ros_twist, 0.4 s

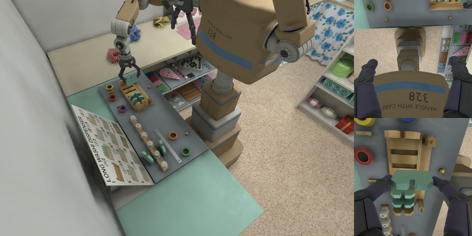R 454 -325 932, 0 0 -100, -100 -1 0, 66, tips 0 -43 146, 0 39 146. L 279 -53 1279, 0 0 -100, 0 -100 0, 126, tips 0 75 146, 0 -74 147. Base. Camera 717 543 1675, -34 -50 -80, -83 56 0

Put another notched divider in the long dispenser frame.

right_twist: {linear: {x: 0.048, y: 0.083, z: -0.101}, angular: {x: 0.00, y: -0.01, z: -0.02}}
right_gripper: {position: 0.051}
right_thumb: {thumb_x: 0.000, thumb_y: 0.000, thumb_z: 0.000}
right_index: {index_x: 0.000, index_y: 0.000, index_z: 0.000}
left_twist: {linear: {x: -0.001, y: 0.000, z: 0.000}, angular: {x: 0.00, y: 0.00, z: 0.00}}
left_gripper: {position: 0.126}
left_thumb: {thumb_x: 0.000, thumb_y: 0.000, thumb_z: 0.000}
left_index: {index_x: 0.000, index_y: 0.000, index_z: 0.000}
cmd_vel: {linear: {x: 0.000, y: 0.000}, angular: {z: 0.000}}
